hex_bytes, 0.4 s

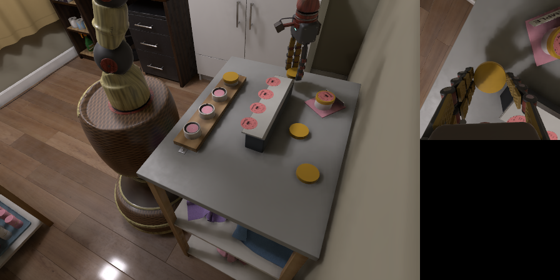R 266 536 766, 1 100 0, 12 0 -99, 58. Base. Camera 601, -6 76 65, 100 7 0

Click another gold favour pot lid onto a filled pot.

5238C162A8077FD9DAA27800800800
